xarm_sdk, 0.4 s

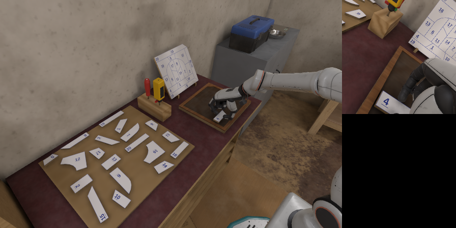R 622 -180 33, -2 2 -100, 99 12 -2, 15, tips 24 40 155, 25 89 157, 9 64 89, -15 61 79, -31 59 72. Base. Camera 240 537 744, 54 -51 -67, -68 -74 1
arm.set_servo_cartesian([622.2, -179.7, 33.2, -178.7, -1.1, 96.6])
arm.set_gripper_position(95)
arm.move_thumb(24.2, 40.1, 154.8)
arm.move_index(24.9, 89.0, 156.6)
arm.move_middle(8.8, 64.1, 88.8)
arm.move_ring(-14.7, 61.1, 79.4)
arm.move_little(-31.3, 59.3, 72.4)
base.move(0.0, 0.0, 0.0)

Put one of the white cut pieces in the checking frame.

arm.set_servo_cartesian([621.6, -178.8, 25.1, -178.8, -0.9, 96.6])
arm.set_gripper_position(0)
arm.move_thumb(25.0, 51.5, 150.0)
arm.move_index(27.0, 77.5, 151.8)
arm.move_middle(8.8, 63.5, 89.1)
arm.move_ring(-14.6, 60.9, 79.4)
arm.move_little(-30.7, 59.3, 72.5)
